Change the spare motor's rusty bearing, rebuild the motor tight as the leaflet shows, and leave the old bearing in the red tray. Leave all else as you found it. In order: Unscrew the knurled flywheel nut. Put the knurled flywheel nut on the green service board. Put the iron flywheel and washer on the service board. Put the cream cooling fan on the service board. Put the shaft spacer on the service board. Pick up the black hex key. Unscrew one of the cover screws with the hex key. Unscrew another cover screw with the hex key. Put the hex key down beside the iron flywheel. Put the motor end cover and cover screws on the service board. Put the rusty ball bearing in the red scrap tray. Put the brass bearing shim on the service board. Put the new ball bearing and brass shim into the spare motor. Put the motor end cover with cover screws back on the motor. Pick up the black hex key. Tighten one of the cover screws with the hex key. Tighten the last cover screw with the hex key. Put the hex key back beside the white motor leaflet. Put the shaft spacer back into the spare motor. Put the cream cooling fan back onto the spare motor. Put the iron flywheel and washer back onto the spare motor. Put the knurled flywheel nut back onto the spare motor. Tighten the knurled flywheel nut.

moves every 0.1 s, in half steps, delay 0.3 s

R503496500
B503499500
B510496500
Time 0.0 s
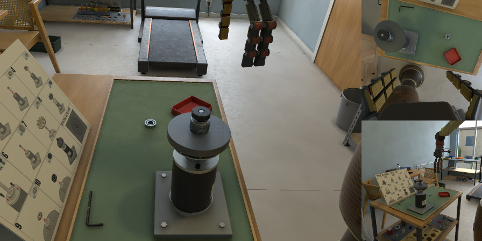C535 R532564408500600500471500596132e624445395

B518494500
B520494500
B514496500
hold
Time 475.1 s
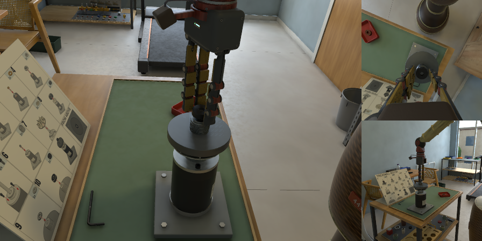C535 R513576370500600500545500411042e604454382

R503498503500378500500
R502496501500378500500
R502496501500378500500
R502496501500378500500
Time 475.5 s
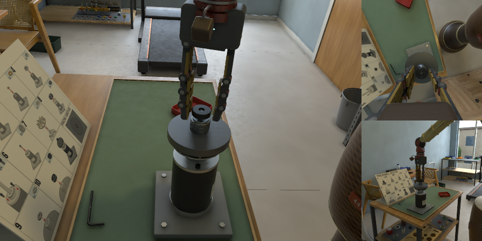C535 R513576370500600500599500488042e604454382

R502498501500380500500
R502498501500380500500
R502498501500378500500
R502496501500378500500
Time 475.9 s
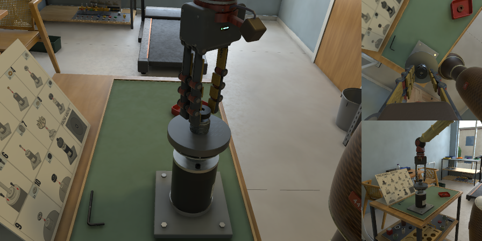C535 R513575370500600500571500570042e604454382

R503496500500378500500
R503496500499380502500
R503498503499380502500
R503498503502378501500
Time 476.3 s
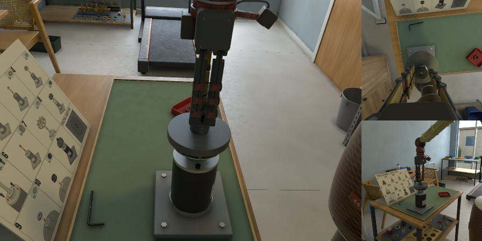C535 R513575370500600500490500599042e604454382

R502498501502378501500
R502496501502378501500
R502496501500380500500
R503496500500380500500
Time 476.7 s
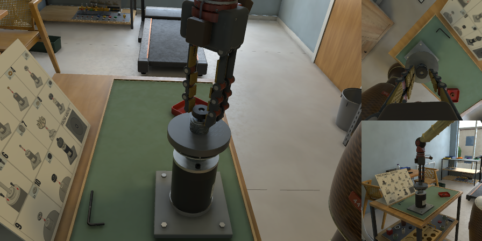C535 R513576370500600500416500554042e605454382

R502498501500378500500
R502498501502378501500
R502496501502378501500
R503496500500378500500
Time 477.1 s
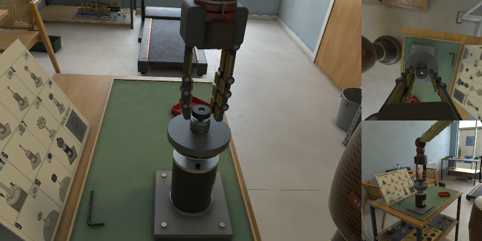C535 R513575370500600500405500468042e604454382

R504496501500382500460
R503498503500420500460
R502496501500466500460
hold
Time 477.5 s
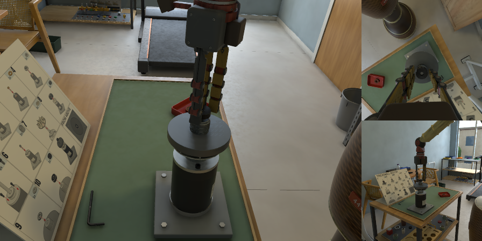C535 R513575370500600500466500406042e604454382

R502496501500500500463
hold
hold
hold
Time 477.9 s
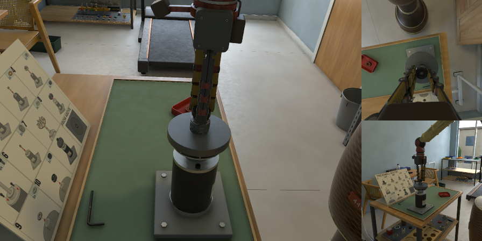C535 R513575370500600500491500400032e604454382

R503498503499504502500
R503498503499540502500
R502498501500588500500
R503498503500616500500
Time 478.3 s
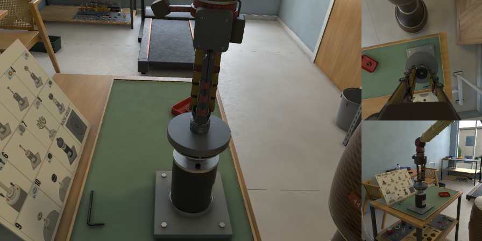C535 R513575370500600500491500400031e604454382

R503498503498622499500
R503498503498622499500
R503498503500622500500
R503498503500622500500
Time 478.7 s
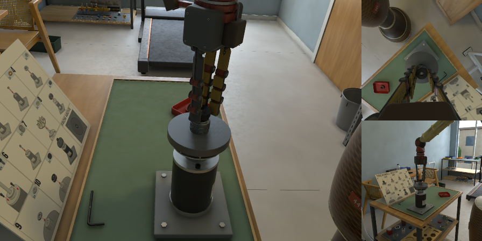C535 R513575370499600500441500419031e605454382

R503498503499620502500
R503498503499620502500
R503498503499622502500
R503498503500622500500
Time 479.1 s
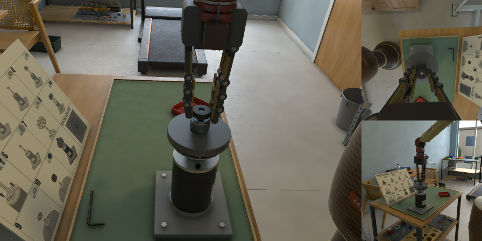C535 R513576370500600500400500507031e604454382

R503498503498622499500
R503498503498622499500
R504498501498622499500
R504498501497622500500
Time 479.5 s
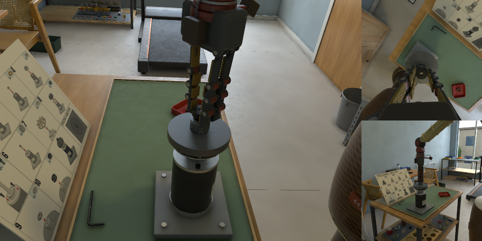C535 R513576370500600500443500582031e604454382

R504498501497620500500
R504498501497620500500
R504498501497622500500
R504498501497622500500
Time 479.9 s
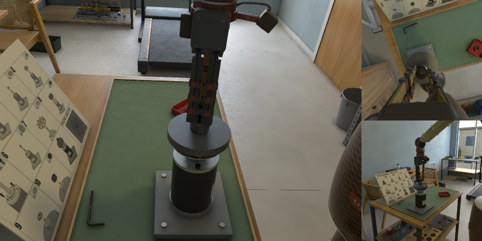C535 R513576370500600500529500596031e605454382

R504498501497622500500
R504498501499622502500
R503498500499622502500
R503498500499622502500
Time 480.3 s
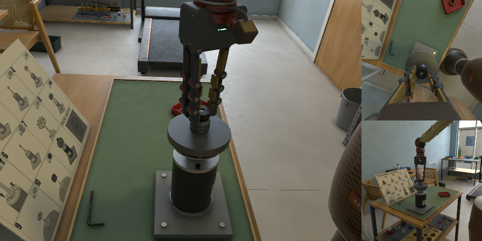C535 R513576370500600500593500538031e604454382

R503498500499622502500
R502498501500622500500
R502498501500618500500
R502498501500580500500
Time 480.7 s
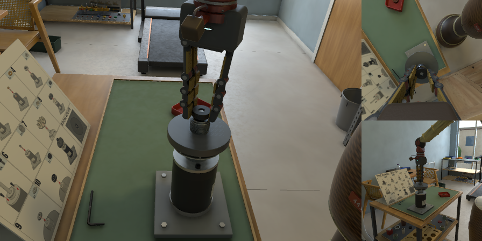C535 R513576370500600500587500451031e604454382

R502498501500534500500
hold
hold
R502498501500500500511
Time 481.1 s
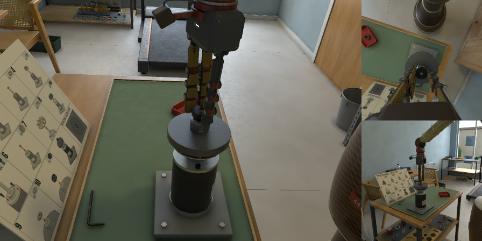C535 R513576370500600500538500407031e604454382

hold
hold
hold
hold
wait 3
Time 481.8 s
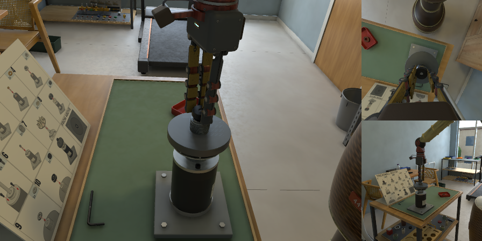C535 R513576370500600500535500406031e604454382

R503496503500496500500
R502496501500460500500
R502496501500412500500
R503496500500386500500
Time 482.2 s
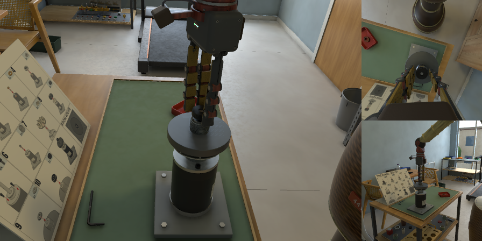C535 R513576370500600500535500406042e604454382

R503496500500380500500
R502496501500378500500
R502498501500378500500
R503498503500378500500
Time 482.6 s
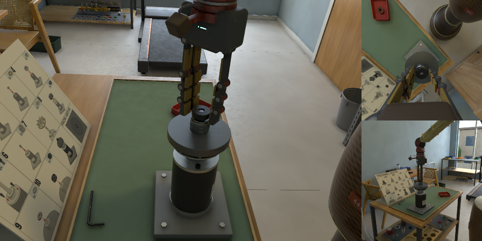C535 R513576370500600500584500446042e604454382

R503498503500378500500
R502496501500378500500
R502496501500380500500
R502496501500380500500
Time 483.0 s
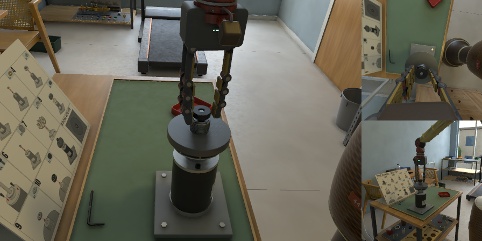C535 R513576370500600500595500532042e604454382

R502498501500378500500
R502498501500378500500
R502498501500378500500
R502496501502380501500
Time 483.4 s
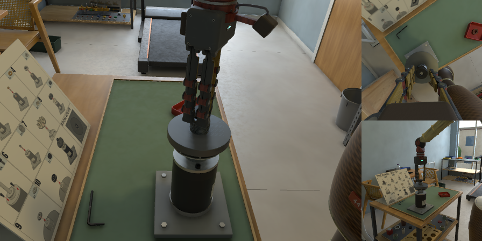C535 R513576370500600500544500590042e604454382

R504496501502380501500
R504496501500378500500
R502498501500378500500
R502498501500378500500
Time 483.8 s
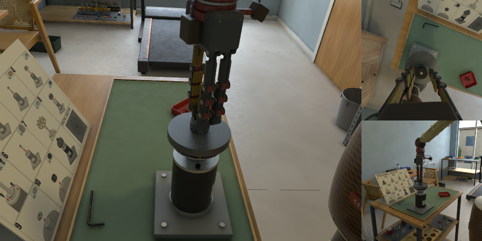C535 R513576370500600500448500585042e604454382

R502498501500378500500
R502496501500380500500
R502496501502380501500
R503496500500378503500
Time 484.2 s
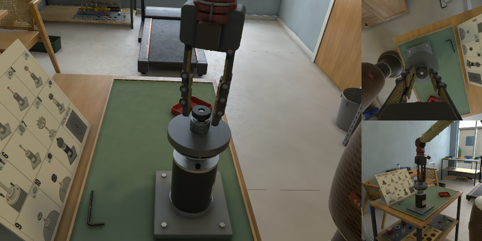C535 R513576370500600500401500512042e604454382

R503496500500378500500
R503496503500380500500
R502498501500382500460
R502498501500418500460
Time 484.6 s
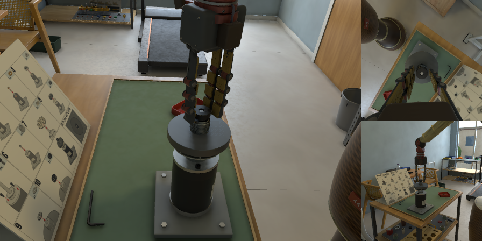C535 R513576370499600500429499430042e605454382

R502498501500466500460
hold
hold
R504496501500500500463
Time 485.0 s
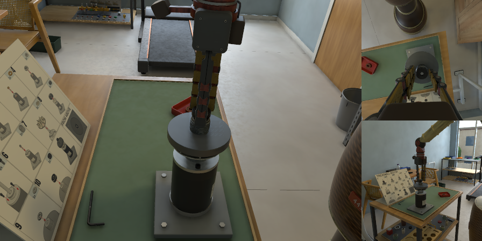C535 R513576370500600500488500401042e604454382

hold
hold
hold
hold
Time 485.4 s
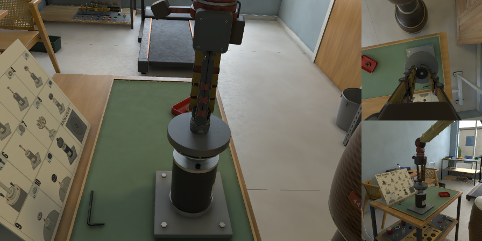C535 R513576370500600500491500400032e604454382

R503496503500504500500
R503496503500540500500
R503496503500588500500
R503496503500616500500
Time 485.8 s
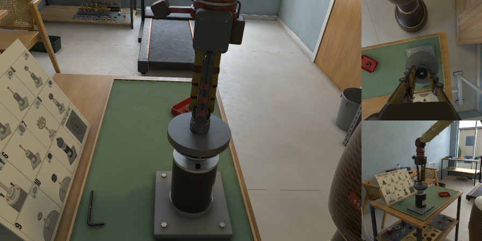C535 R513576370500600500490500400031e604454382

R503496503500622500500
R503496503500622500500
R503496503500622500500
R503496503500624500500
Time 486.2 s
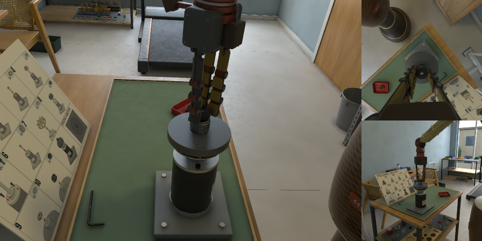C535 R513576370500600500433500426031e605454382

R503496503498624499500
R503496503497622500500
R503496503499622502500
R503496503500622500500
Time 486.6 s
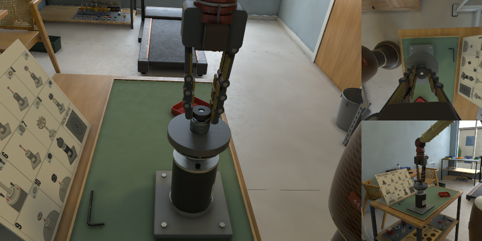C535 R513576370500600500400500506031e604454382

R503496503500624500500
R503496503498624499500
R503496503498622499500
R503496503498622499500
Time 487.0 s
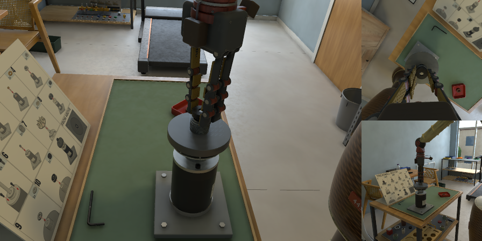C535 R513576370500600500442500582031e605454382

R503496503497624500500
R503496503499624502500
R503496503499622502500
R503496503497622500500
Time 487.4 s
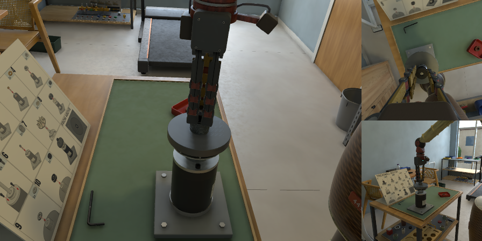C535 R513576370500600500517500599031e604454382

R503496503497622500500
R503496503499624502500
R504496501500624500500
R504496501500622500500
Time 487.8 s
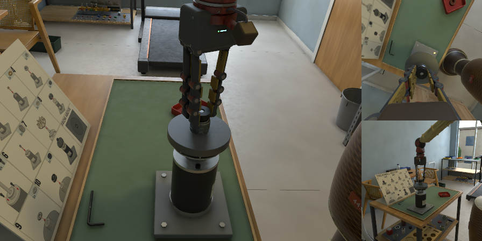C535 R513576370500600500587500548031e604454382

R503496503500622500500
R503496503500622500500
R503496503500620500500
R503496503500582500500
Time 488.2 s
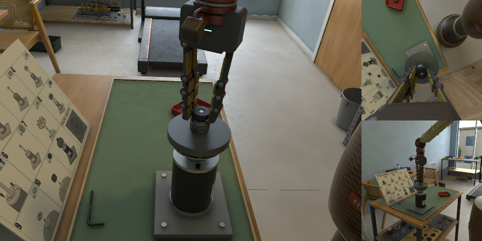C535 R513576370500600500592500462031e604454382

R503496503500534500500
hold
hold
R503496503500500500510
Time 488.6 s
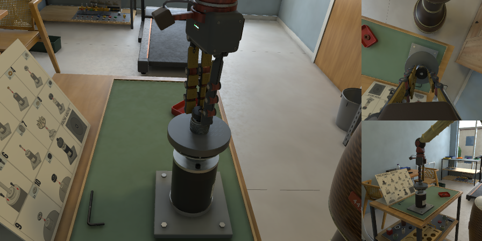C535 R513576370500600500536500407031e604454382

hold
hold
hold
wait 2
R500498500500496500500
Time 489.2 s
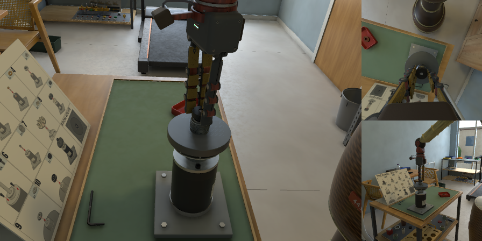C535 R513576370500600500535500406032e604454382

R500498500500460500500
R503496500500412500500
R503496500500386500500
R502496501500380500500
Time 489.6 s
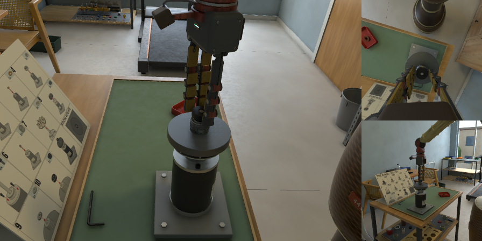C535 R513576370500600500539500408041e604454382

R502498501500378500500
R502498501500378500500
R503496503500378500500
R503496503500380500500
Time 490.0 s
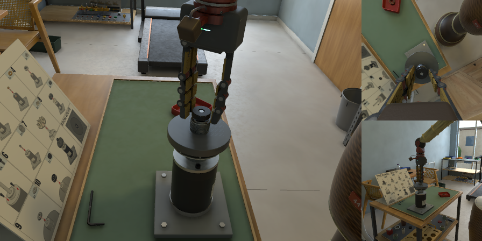C535 R513576370500600500590500456041e604454382

R503496500500380500500
R503498500500378500500
R502498501500378500500
R502498501500378500500
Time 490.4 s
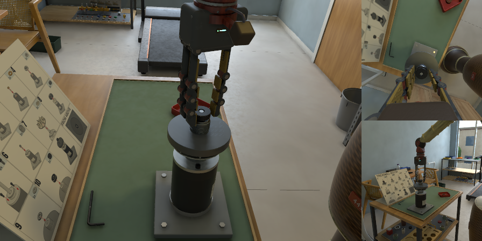C535 R513576370500600500585500552041e604454382

R502496501500378500500
R502496501502380501500
R503496503502380501500
R503496503500378500500
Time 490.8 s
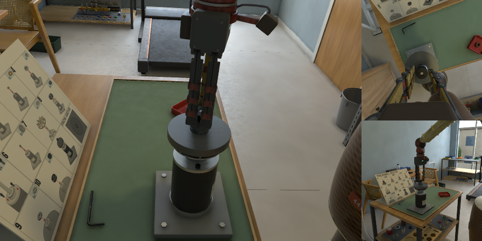C535 R513576370500600500512500599041e604454382

R502498501500378500500
R502498501500378500500
R502498501502378501500
R502496501502380501500
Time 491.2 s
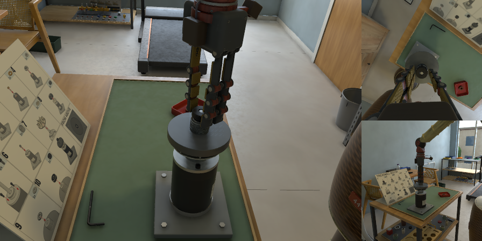C535 R513576370500600500430500571041e604454382

R503496500500380500500
R503496500500378500500
R502498501500378500500
R502498501500380500500
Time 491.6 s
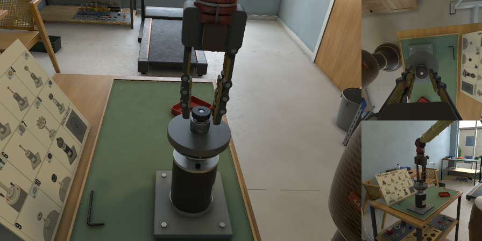C535 R513576370500600500400500501041e604454382

R502496501500380500500
R502496501502382501460
R502496501499418502460
R504496501500466500460
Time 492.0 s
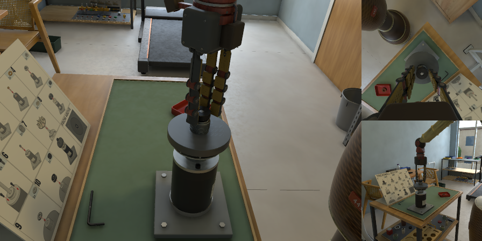C535 R513576370500600500446500416041e604454382

R503496503500494500500
hold
R502498501500500500465
R502498501
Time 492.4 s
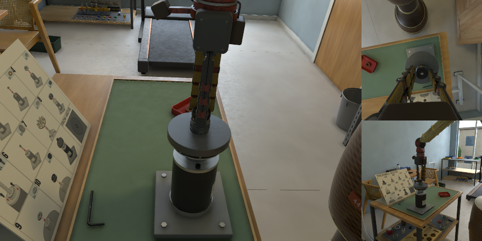C535 R513576370500600500490500400040e604454382

hold
hold
hold
R502498501500504500500
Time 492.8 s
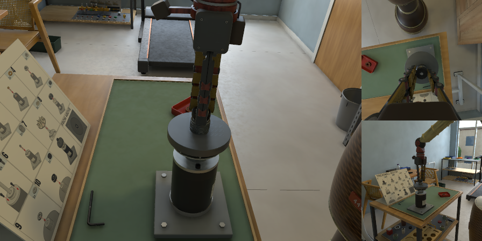C535 R513576370500600500491500400032e604454382

R502498501500540500500
R502498501500584500500
R503498503499610502500
R503498503499616502500
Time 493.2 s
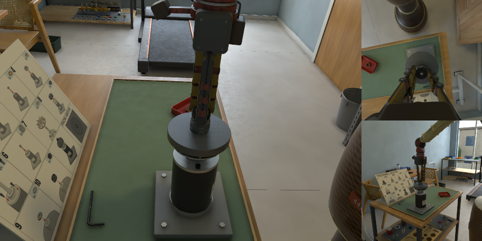C535 R513576370500600500486500401031e604454382

R503498503500618500500
R503498503498618499500
R503498503498618499500
R503498503498618499500
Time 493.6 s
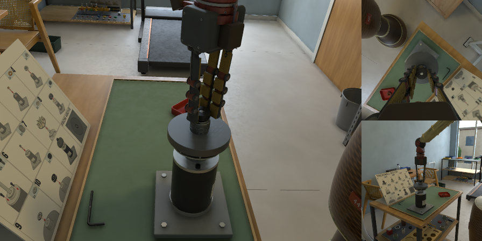C535 R513576370500600500420500440031e604454382

R503498503500618500500
R503498503500618500500
R503498503500618500500
R503498503500620500500
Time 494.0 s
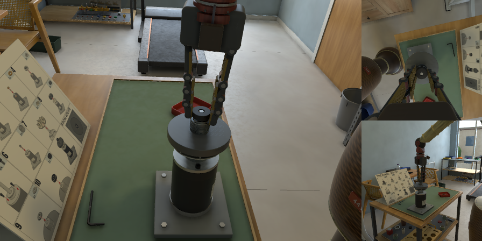C535 R513576370500600500401500512031e604454382

R503498503500620500500
R503498503499620502500
R502498501499620502500
R502498501500622500500
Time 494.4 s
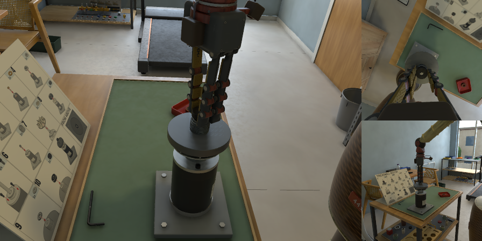C535 R513576370500600500454500589031e604454382

R499498502500622500500
R502498501498620499500
R502498501499620502500
R503496500499618502500
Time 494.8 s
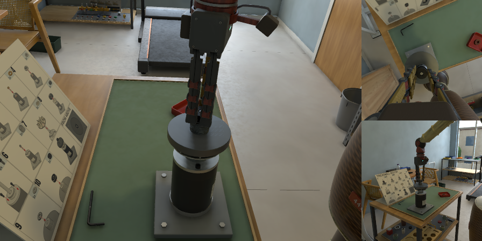C535 R513576370500600500538500592032e604454382

R503496503500582500500
R503496503500536500500
hold
hold
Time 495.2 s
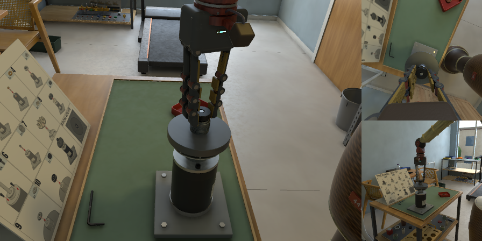C535 R513577370500600500594500534032e604454382

hold
hold
R502496501500548500500
R502496501498592499500
R503496503498612499500
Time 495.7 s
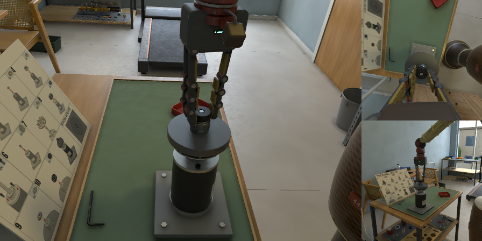C535 R513577370500600500596500528031e604454382

R503496503499614502500
R502496501500614500500
R503496503501606498500
R502496501500568500500
